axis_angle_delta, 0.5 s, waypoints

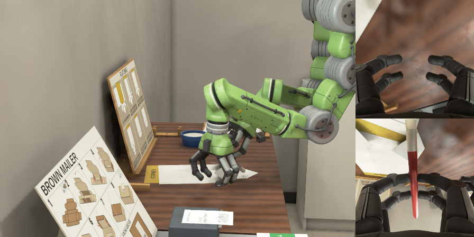R 408 153 85, 60 36 -71, -51 86 0, 8, tips 19 -13 129, 18 11 130, -18 11 130, -18 -12 130. L 424 309 50, 6 -5 -100, -81 58 -8, 44, tips 19 30 130, 18 -30 130, -18 -30 131, -18 30 130. Base. Camera 359 1881 617, 10 -97 -24, -99 -10 0

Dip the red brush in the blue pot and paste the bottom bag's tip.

right position: 1.0 -6.9 -1.3; rotation: 0.32 -0.85 -0.42 0.1; gripper: 0.0; thumb: 0.0 0.9 -0.5; index: 0.0 -1.5 -0.9; middle: 0.0 -1.6 -0.9; ring: 0.0 1.7 -1.0
left position: 0.0 0.0 0.0; gripper: 4.4; thumb: 0.0 0.0 0.0; index: 0.0 0.0 0.0; middle: 0.0 0.0 0.0; ring: 0.0 0.0 0.0
base: 0.0 0.0 0.0
